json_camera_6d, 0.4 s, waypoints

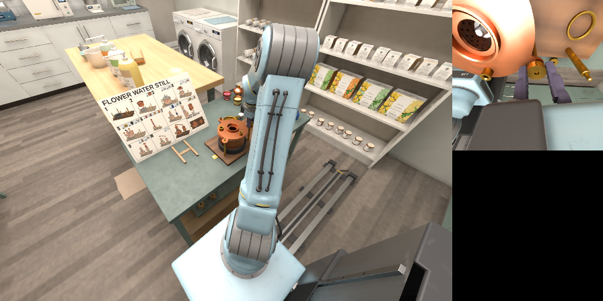R 106 -121 781, 0 66 75, 54 -63 56, 27. Base. Camera 643, 0 -66 -75
{"arm": {"position": [0.106, -0.121, 0.781], "rotation": [-0.844, -0.403, 0.354, 0.537, -0.632, 0.559], "gripper": 0.027}, "base": [0.000, 0.000, 0.000]}

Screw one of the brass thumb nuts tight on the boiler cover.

{"arm": {"position": [0.099, -0.128, 0.787], "rotation": [-0.132, -0.744, 0.655, 0.991, -0.099, 0.087], "gripper": 0.000}, "base": [0.000, 0.000, 0.000]}
